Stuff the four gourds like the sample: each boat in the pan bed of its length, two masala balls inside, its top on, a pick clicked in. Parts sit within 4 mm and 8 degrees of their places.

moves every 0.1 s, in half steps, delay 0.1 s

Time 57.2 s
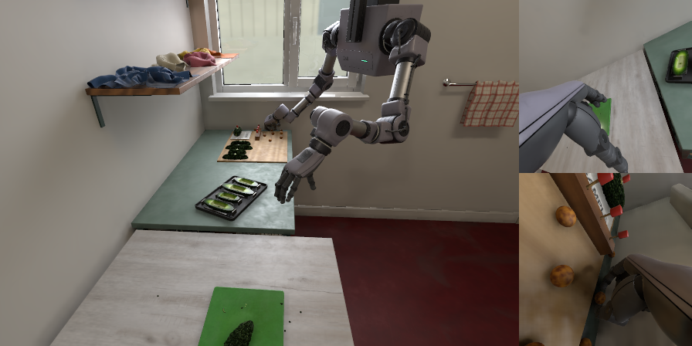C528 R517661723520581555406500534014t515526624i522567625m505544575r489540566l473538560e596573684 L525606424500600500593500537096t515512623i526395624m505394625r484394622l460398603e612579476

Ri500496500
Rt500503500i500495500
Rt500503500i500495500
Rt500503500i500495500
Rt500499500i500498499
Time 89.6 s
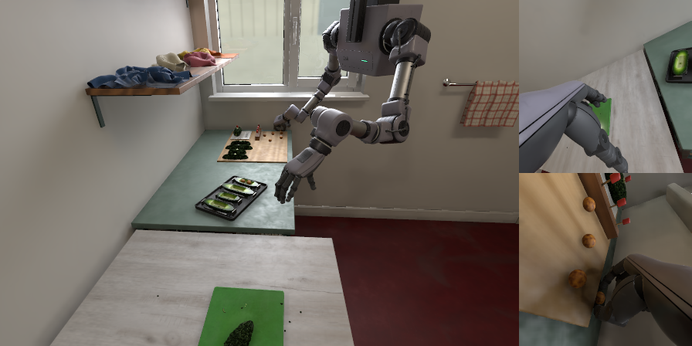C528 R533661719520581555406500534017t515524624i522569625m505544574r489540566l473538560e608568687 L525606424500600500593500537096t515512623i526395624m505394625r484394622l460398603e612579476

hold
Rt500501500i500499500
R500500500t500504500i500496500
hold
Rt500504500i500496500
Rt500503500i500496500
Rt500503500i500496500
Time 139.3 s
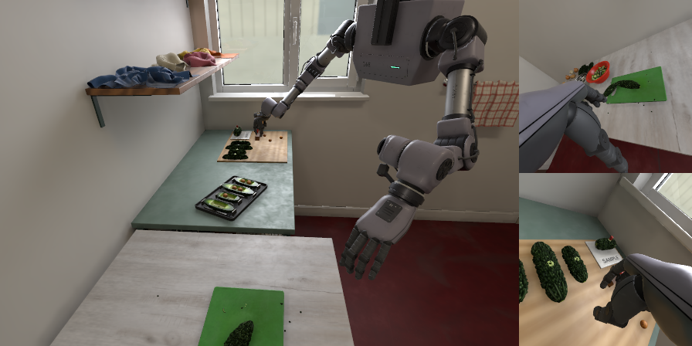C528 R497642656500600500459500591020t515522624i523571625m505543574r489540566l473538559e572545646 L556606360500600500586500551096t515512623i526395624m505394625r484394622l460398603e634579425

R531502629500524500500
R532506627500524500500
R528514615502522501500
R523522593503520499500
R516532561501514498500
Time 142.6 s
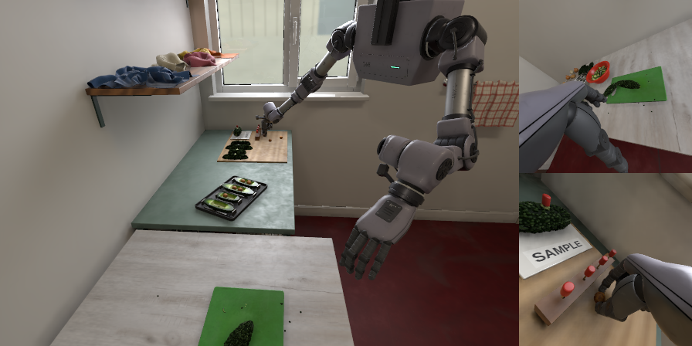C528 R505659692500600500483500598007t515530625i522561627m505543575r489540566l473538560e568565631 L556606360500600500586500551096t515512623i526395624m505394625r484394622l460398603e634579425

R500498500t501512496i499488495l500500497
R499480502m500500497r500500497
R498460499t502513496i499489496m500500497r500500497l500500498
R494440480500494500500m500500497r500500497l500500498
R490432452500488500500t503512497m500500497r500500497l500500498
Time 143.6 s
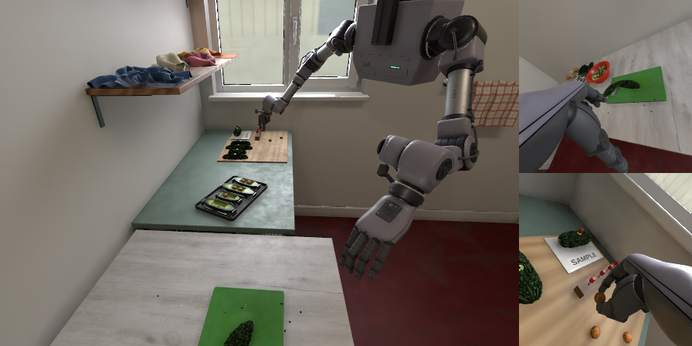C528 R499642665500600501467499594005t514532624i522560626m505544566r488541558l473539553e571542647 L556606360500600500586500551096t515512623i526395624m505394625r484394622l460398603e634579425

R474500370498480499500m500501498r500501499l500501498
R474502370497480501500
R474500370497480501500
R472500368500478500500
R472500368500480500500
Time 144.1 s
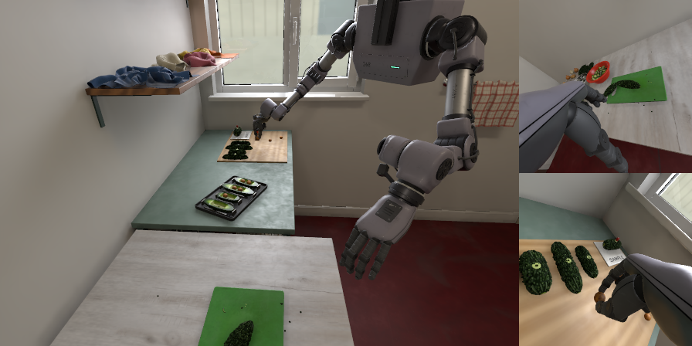C528 R493642632500600500450500587006t515531624i522560626m505544564r488542556l472540551e577564635 L556606360500600500586500551096t515512623i526395624m505394625r484394622l460398603e634579425

R475502368500480500500
R476502371499480502500
R474502370499480502500
R472500368500480500500
R473500367500478500500
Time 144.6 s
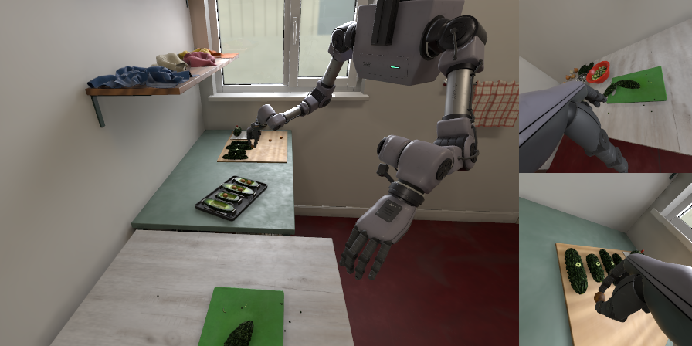C528 R486642597500600500435500576006t515531624i522560626m505544564r488542556l472540551e578586606 L556606360500600500586500551096t515512623i526395624m505394625r484394622l460398603e634579425

R476502371500478500500
R476502373499480502500
R474500370499480502500
R474500370500480500500
R474500370500480500500
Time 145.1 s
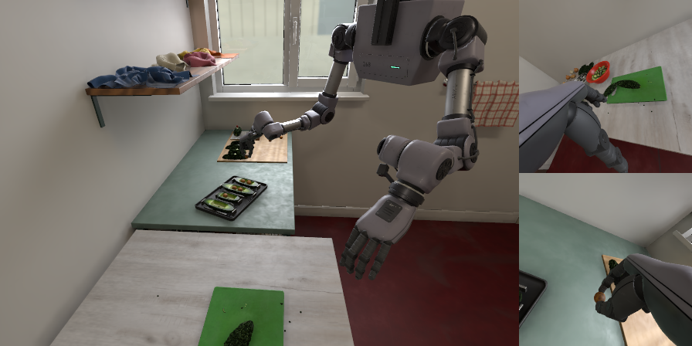C528 R479642563500600500422500563006t515531624i522560626m505544564r488542556l472540551e575594574 L556606360500600500586500551096t515512623i526395624m505394625r484394622l460398603e634579425

R474500370498480499500
R474500370497480501500
R474500370499480502500
R475502372500480500500
R475504372500480500500
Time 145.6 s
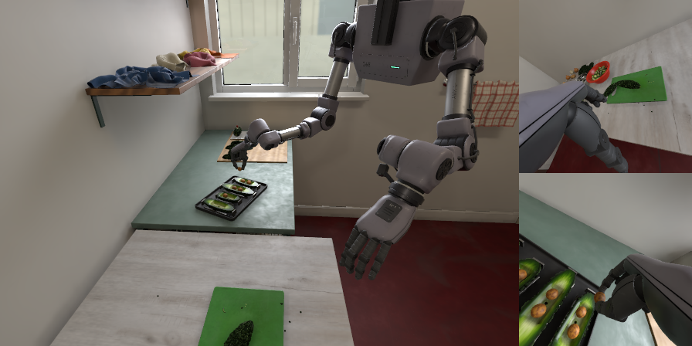C528 R472642529500600500412500548006t515531624i522560626m505544564r488542556l472540551e568589548 L556606360500600500586500551096t515512623i526395624m505394625r484394622l460398603e634579425

R475506372499480502500
R479512384497480501500
R483518405497484501500
R489526442499490502500
R494530471499494502500
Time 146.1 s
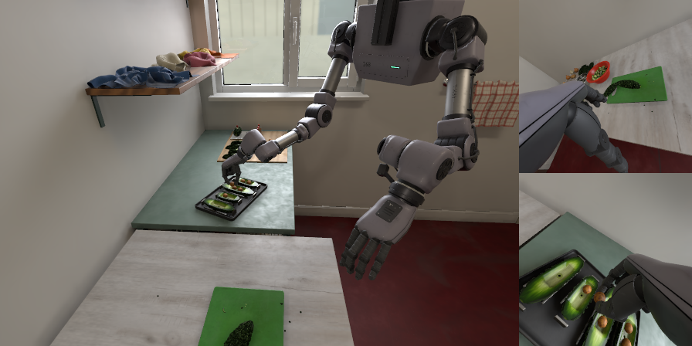C528 R466645500500600500405500532006t515531624i522560626m505544564r488542556l472540551e558579532 L556606360500600500586500551096t515512623i526395624m505394625r484394622l460398603e634579425

R500524493
hold
hold
hold
R499500502
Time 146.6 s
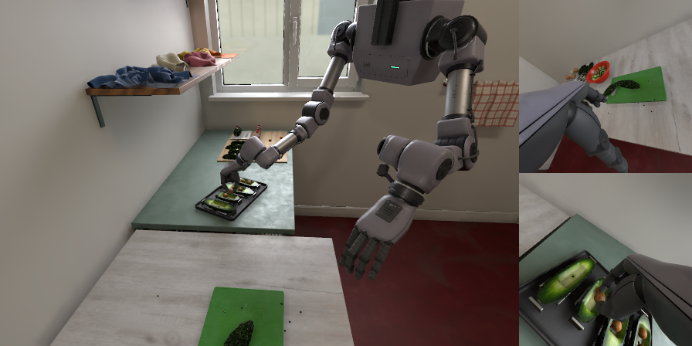C528 R466649498500600500405500531006t515531624i522560626m505544564r488542556l472540551e557579531 L556606360500600500586500551096t515512623i526395624m505394625r484394622l460398603e634579425

hold
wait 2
R499516502
R497530501501500498500
R497532501
R498524499
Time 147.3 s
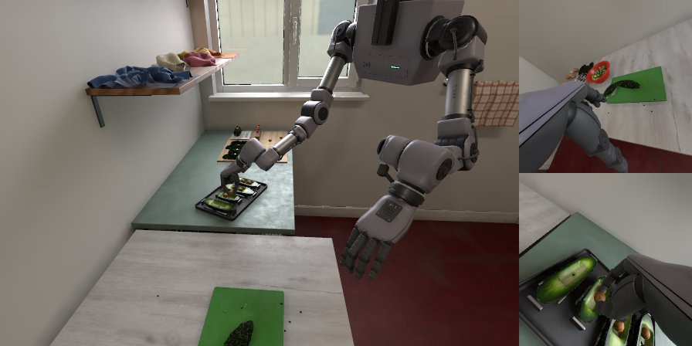C528 R465653498500600500405500531006t515531624i522560626m505544564r488542556l472540551e554577531 L556606360500600500586500551096t515512623i526395624m505394625r484394622l460398603e634579425

R502516501
hold
hold
hold
Rt501506498i499494498
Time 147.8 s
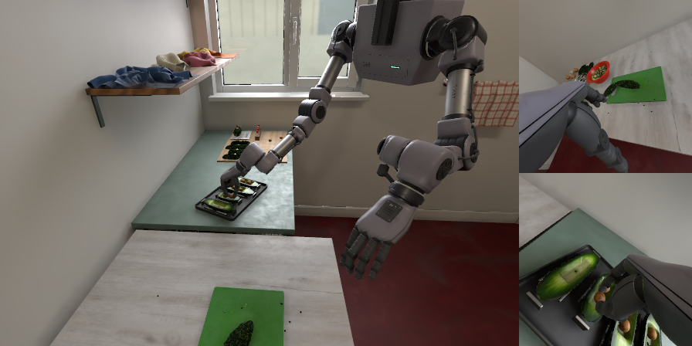C528 R465655498500600500405500531006t515531624i522560626m505544564r488542556l472540551e553576531 L556606360500600500586500551096t515512623i526395624m505394625r484394622l460398603e634579425

Rt500501500i500499500
Rt500499500i500501500
hold
Rt500499500i500501500
Rt500499500
Rt500496500i500503500
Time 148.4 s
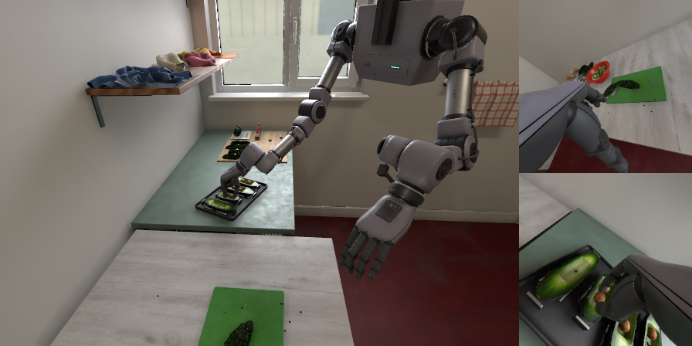C528 R465655498500600500405500531009t514530624i522562626m505544564r488542556l472540551e553576531 L556606360500600500586500551096t515512623i526395624m505394625r484394622l460398603e634579425

hold
Rt501496500
Rt501497500
hold
hold
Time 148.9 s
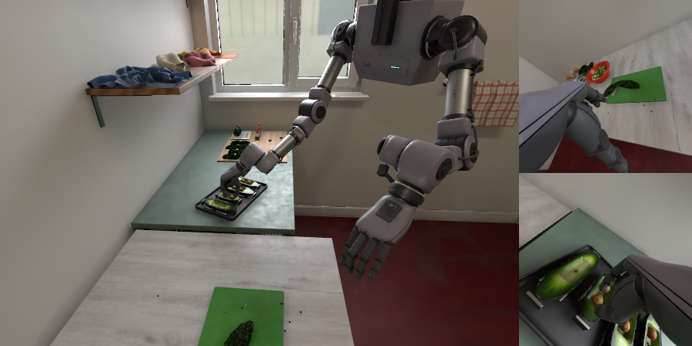C528 R466655498500600500405500531015t515525624i522565626m505544564r488542556l472540551e553576531 L556606360500600500586500551096t515512623i526395624m505394625r484394622l460398603e634579425

hold
R500492500
R500482500t500501500
R500464500t500502500m500499504r500499503l500499503
R501448505500502500500t500503500m500500506r500499505l500499504
R508436529500510500500m500500506r500498506l500499505
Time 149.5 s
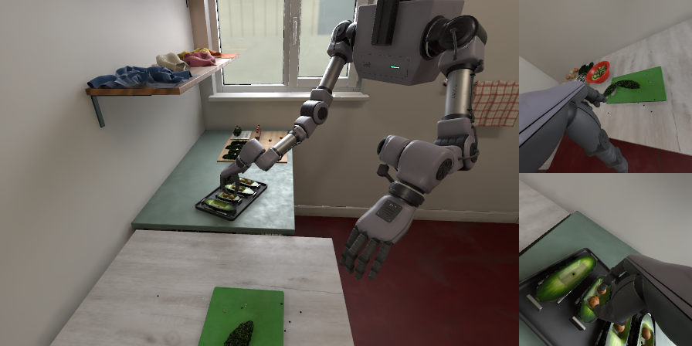C528 R466648498500600500405500531013t515526624i522565626m505544567r488541559l473539554e557579531 L556606360500600500586500551096t515512623i526395624m505394625r484394622l460398603e634579425

R522434560500520500500m500500506r500499506l500499505
R535450589500526500500m500499505
R541468609500530500500r500500503
R544484620501530498500l500500501
R545492623503530499500l500500501
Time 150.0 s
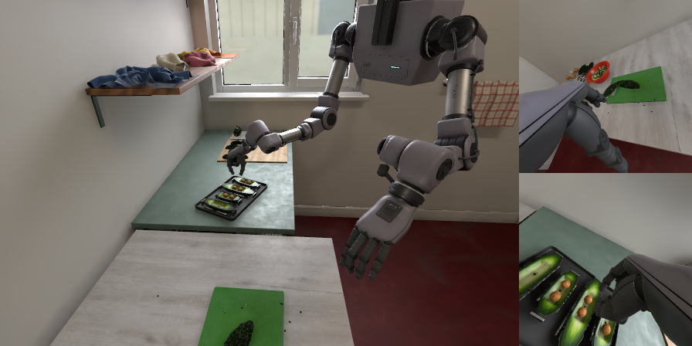C528 R474637521500600499414501551012t515528624i522565626m505543574r489540566l473538559e570589543 L556606360500600500586500551096t515512623i526395624m505394625r484394622l460398603e634579425

R544498620503530499500
R541500614503528499500
R537500600501524498500
R530500581501518498500
R517500545
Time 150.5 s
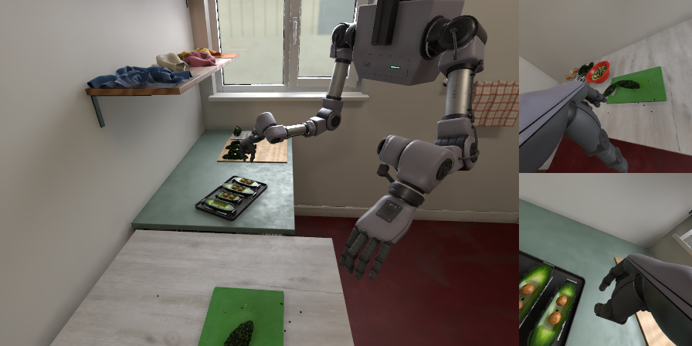C528 R485636548500600499428501569012t515527624i522565626m505543574r489540566l473538559e578594562 L556606360500600500586500551096t515512623i526395624m505394625r484394622l460398603e634579425

R504502516
hold
R500500500
hold
R500500500 B507505500
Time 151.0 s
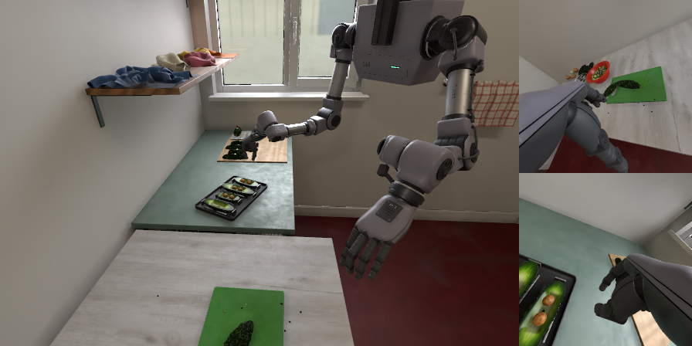C528 R485636550501600500428500570012t515527624i522565626m505543574r489540566l473538559e579594563 L556606360500600500586500551096t515512623i526395624m505394625r484394622l460398603e634579425

B520513500
B533523500
B541529500
B544531500
B541529500
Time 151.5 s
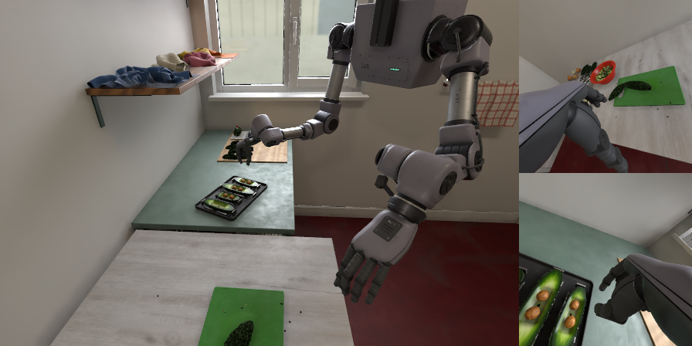C528 R477636532501600500428500570012t515527624i522565626m505543574r489540566l473538559e571594546 L548606342500600500586500551096t515512623i526395624m505394625r484394622l460398603e626579407

B533523500
B519513500
hold
hold
hold
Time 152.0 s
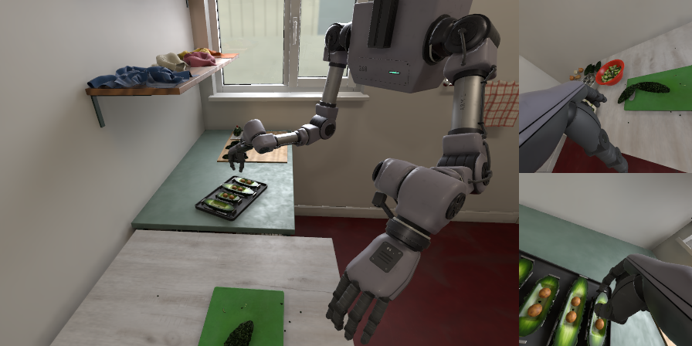C528 R473636522501600500428500570012t515527624i522565626m505543574r489540566l473538559e566594535 L543606331500600500586500551096t515512623i526395624m505394625r484394622l460398603e621579396

hold
hold
hold
hold
R503502525t500498500i500502500
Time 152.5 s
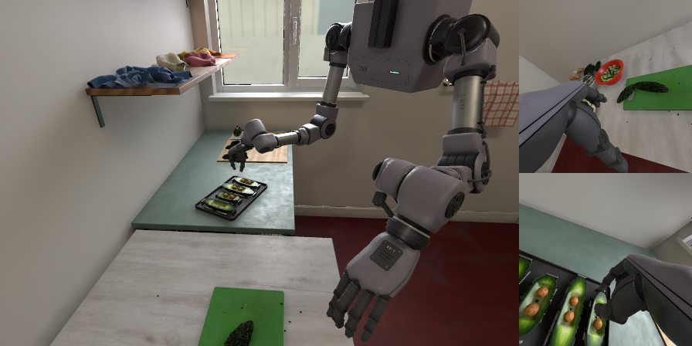C528 R473636522501600500428500570012t515527624i522565626m505543574r489540566l473538559e566594535 L543606332500600500586500551096t515512623i526395624m505394625r484394622l460398603e621579397

R510504553500502500500t500494500i501506500
R516506585500512500500
R519506603500522500500
R521506616500530500500
R523506624500532500500
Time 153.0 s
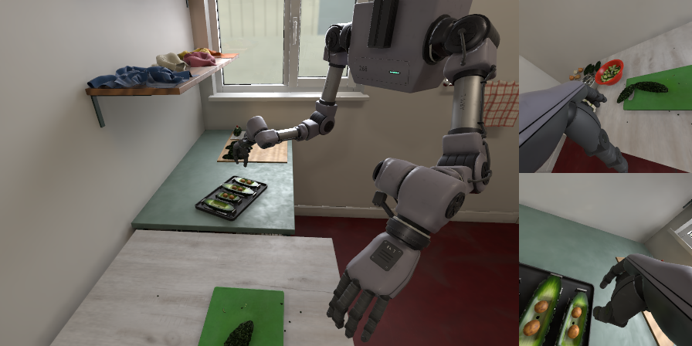C528 R477638543500600500438500579020t515522624i523571626m505543574r489540566l473538559e568594555 L543606331500600500586500551096t515512623i526395624m505394625r484394622l460398603e621579397

R524508629500534500500
R523508628501532498500
R523508631501534498500
R526506630501534498500
R530506628500532500500
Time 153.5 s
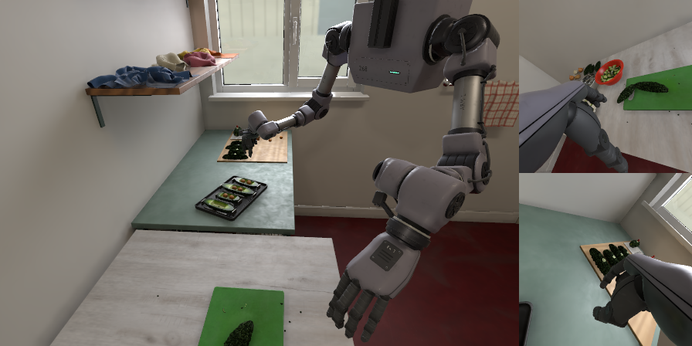C528 R483640577500600499465501594020t515522624i523571626m505543574r489540566l473538559e567582586 L543606331500600500586500551096t515512623i526395624m505394625r484394622l460398603e621579397

R533506623502532501500
R537508623503532499500
R540508623501532498500
R546506624500534500500
R550506622500534500500
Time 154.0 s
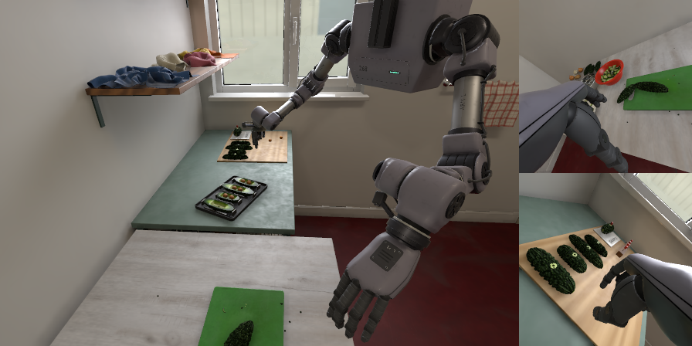C528 R493642610500600500494500600020t515522624i523571626m505543574r489540566l473538559e565558611 L543606331500600500586500551096t515512623i526395624m505394625r484394622l460398603e621579397

R555508618500532500500
R559508615501532498500
R563506616501534498500
R563506611498534499500
R569506614500534500500
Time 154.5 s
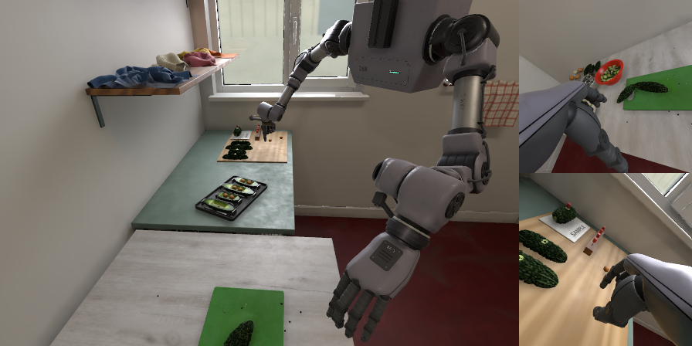C528 R509644640500600500524500597020t515522624i523571626m505543574r489540566l473538559e557534621 L543606331500600500586500551096t515512623i526395624m505394625r484394622l460398603e621579397

R566506611501532498500
R570508613501532498500
R566510608501532498500
R560510597501528498500
R550512584500524500500
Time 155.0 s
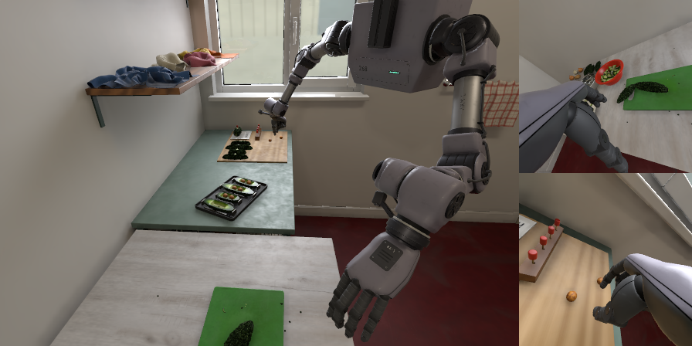C528 R526646668500600500550500587020t515522624i523571626m505543574r489540566l473538559e562535622 L543606331500600500586500551096t515512623i526395624m505394625r484394622l460398603e621579397

R533516557500516500500
R521520534501510498500
R511514513
R503506502
hold
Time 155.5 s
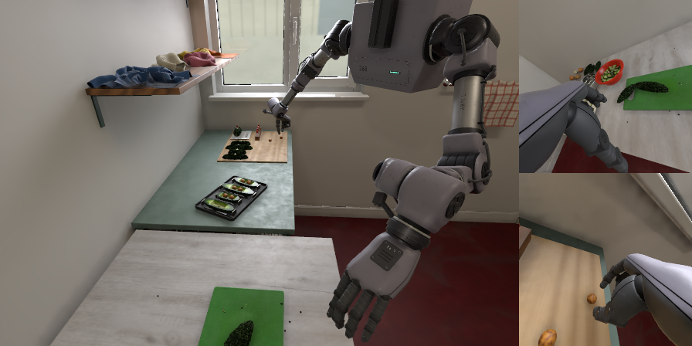C528 R532650677501600499557500582020t515522624i523571626m505543574r489540566l473538559e565545619 L543606331500600500586500551096t515512623i526395624m505394625r484394622l460398603e621579397

R498500499502500501500
hold
hold
R500500500
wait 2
R503512507t500502500i500498500
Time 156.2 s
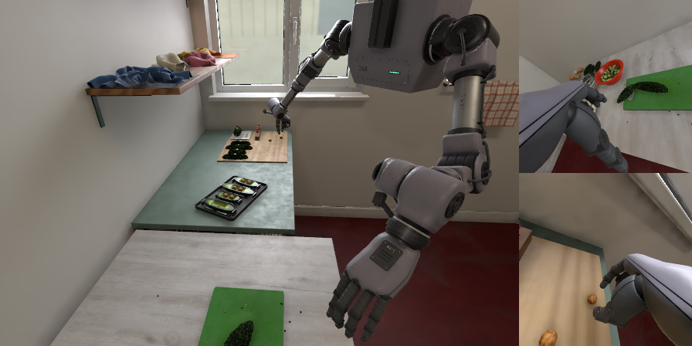C528 R531650677500600500557500582020t515522624i523571626m505543574r489540566l473538559e565545619 L543606331500600500586500551096t515512623i526395624m505394625r484394622l460398603e621579397

R505522510
R505532508t500501500
R501534505
R501532503
R501526498
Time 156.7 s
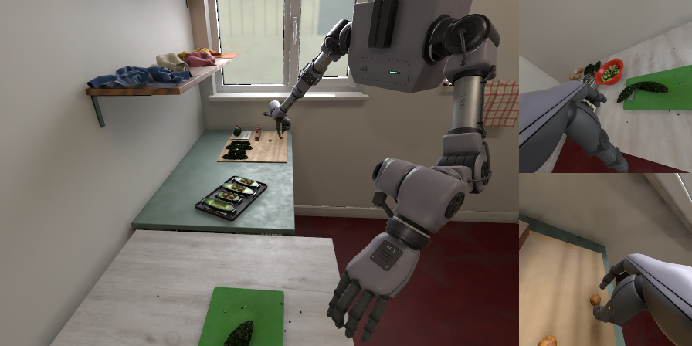C528 R532656679500600500557500582018t515523624i522569626m505543574r489540566l473538559e564557611 L543606331500600500586500551096t515512623i526395624m505394625r484394622l460398603e621579397

R501514498
hold
hold
hold
Rt500502500i500496500
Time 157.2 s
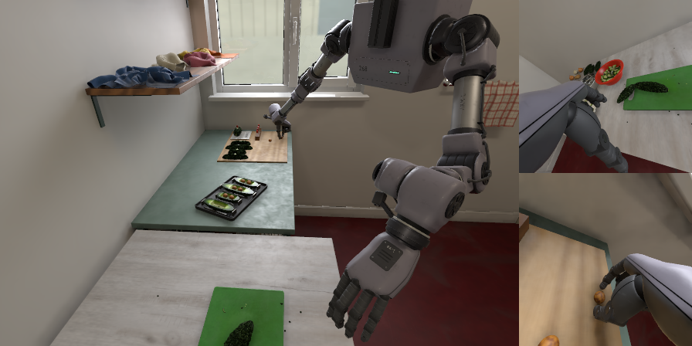C528 R532659679500600500557500582018t515523624i522569626m505543574r489540566l473538559e563560609 L543606331500600500586500551096t515512623i526395624m505394625r484394622l460398603e621579397

Rt500505500i500493500
Ri500493499
Rt499505500i499493499
Rt500504500i500494500
Rt500504500
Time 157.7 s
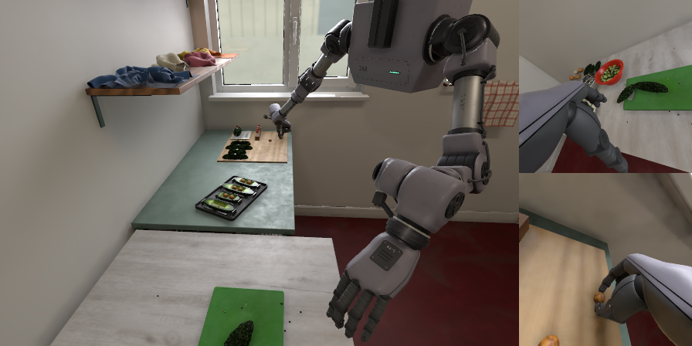C528 R532659679500600500557500582008t515529625i522560626m505543574r489540566l473538559e563560609 L543606331500600500586500551096t515512623i526395624m505394625r484394622l460398603e621579397

Rt501503499i500498499
Rt501507498i500494497m500500498r500500498l500500498
R500502500t501511496i499490495m500500497r500500497
Rm500500497r500500497l500500497
R499496502t501511497i499490496m500500497r500500497
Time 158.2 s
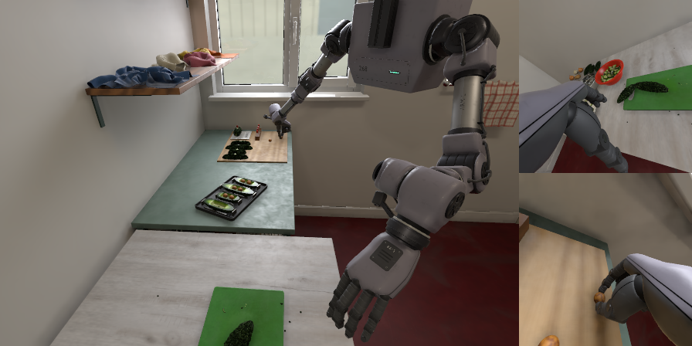C528 R532659679500600500557500582006t514530624i522559625m505543571r489540563l473538557e563560609 L543606331500600500586500551096t515512623i526395624m505394625r484394622l460398603e621579397

R499480502t502511498i499490497m500500497r500500497l500500498
R497460498m500500497r500500497l500500498
R487440483m500500497r500500497l500500498
R474432458499498502500
R454444425498494499500t503510497i499489496m500500497r500501497l500501498
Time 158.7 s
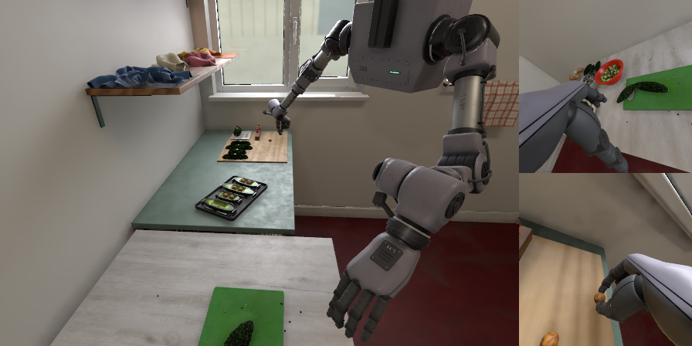C528 R529648675499600501557499582005t514531624i522559625m505543567r489540559l473538554e564541620 L543606331500600500586500551096t515512623i526395624m505394625r484394622l460398603e621579397

R442462399497492498500
R434480385497492498500
R433490382498490499500m500501498r500501499l500501498
R431496383498486499500
R433498387498484499500
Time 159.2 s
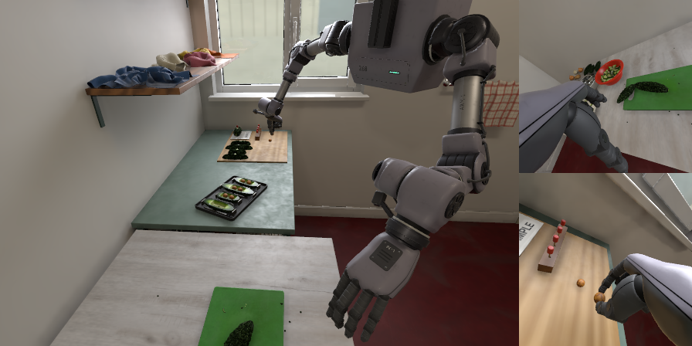C528 R513642647500600501549499587006t514531624i522559625m505544563r488542556l472539551e552530621 L543606331500600500586500551096t515512623i526395624m505394625r484394622l460398603e621579397

R430500385498482499500
R428500384499480502500
R430502385499478502500
R431502386499478502500
R432502381500476500500
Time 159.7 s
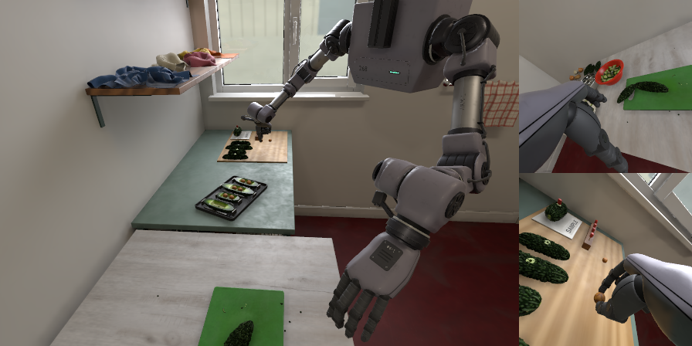C528 R495642618500600500533500595006t514531624i522559625m505544563r488542556l472539551e558556611 L543606332500600500586500551096t515512623i526395624m505394625r484394622l460398603e621579397

R435502381500474500500
R439502381500472500500
R442502380501470503500
R446502378501470503500
R449502376500468500500
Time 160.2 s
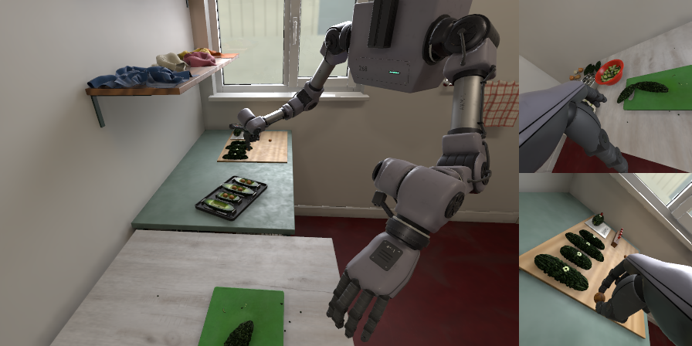C528 R479642587500600500508500600006t514531624i522559625m505544563r488542556l472539551e556581583 L543606331500600500586500551096t515512623i526395624m505394625r484394622l460398603e621579397

R453502373500466500500
R456502372501466503500
R460502373501464503500
R463500372500462500500
R466500372500462500500
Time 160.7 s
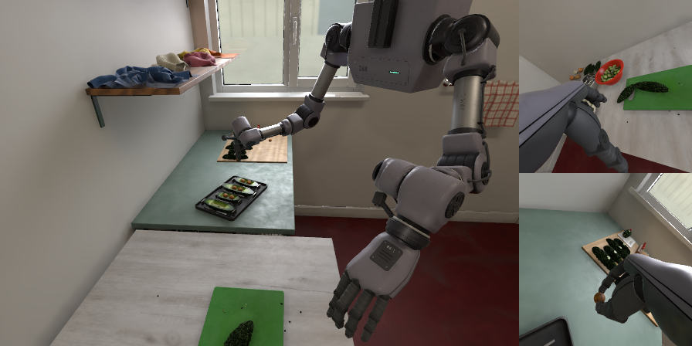C528 R468642554501600500476500597006t514531624i522559625m505544563r488542556l472539551e552591553 L543606331500600500586500551096t515512623i526395624m505394625r484394622l460398603e621579397

R466500374499462502500
R468502373499460502500
R466500374499458502500
R466500374499458502500
R468502375499456502500
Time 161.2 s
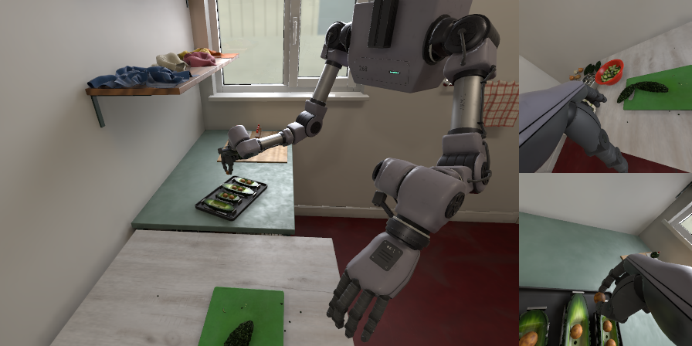C528 R459642521500600500443500582006t514531624i522559625m505544563r488542556l472539551e550590529 L543606331500600500586500551096t515512623i526395624m505394625r484394622l460398603e621579397

R468504375499456502500
R468508375500454500500
R470512388498458499500
R474520404497462501500t504510497m500501499r500501500l500501500
R485528440497474501500
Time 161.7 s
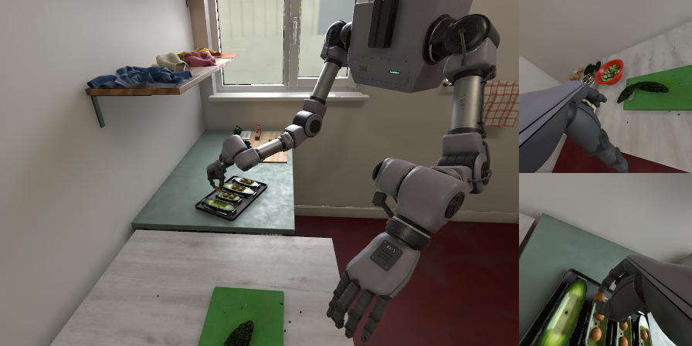C528 R451644490501600501416500555006t515531624i522559625m505545563r488542556l472540551e544583512 L543606331500600500586500551096t515512623i526395624m505394625r484394622l460398603e621579397

R495532474497486501500
R499524495
hold
R499502502
hold
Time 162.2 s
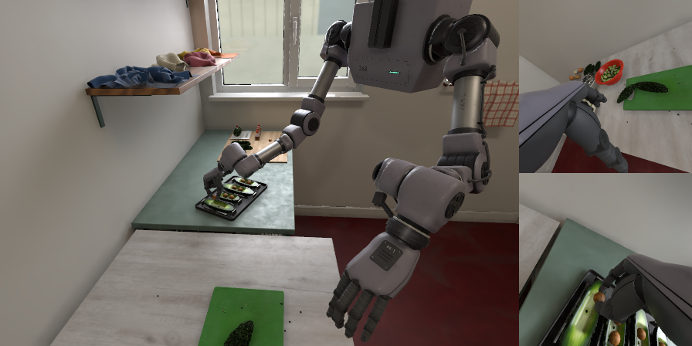C528 R450649486500600500413500549007t516530624i522559625m505545562r488543556l472540551e543582510 L543606331500600500586500551096t515512623i526395624m505394625r484394622l460398603e621579397

Rt501511497
hold
hold
R499516502
R497530501502500501500
R497532501
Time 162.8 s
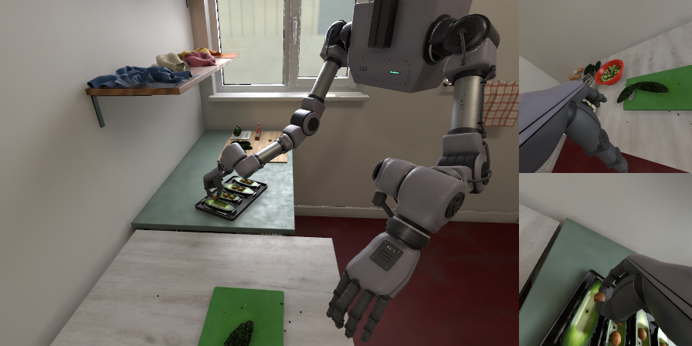C528 R450651487500600500413500549006t515531624i522559625m505545562r488543556l472540551e542581510 L543606331500600500586500551096t515512623i526395624m505394625r484394622l460398603e621579397

R500524500
R502514501
hold
hold
hold
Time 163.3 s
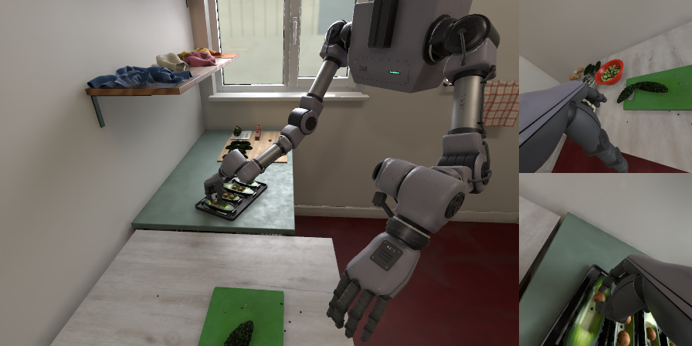C528 R450655487500600500413500549006t515531624i522559625m505545562r488543556l472540551e540580510 L543606331500600500586500551096t515512623i526395624m505394625r484394622l460398603e621579397

Rt501505499i500494498
R500500500t500499500i500499500
Ri500501500
hold
Rt501500500i500501500
Rt500499500i500501500
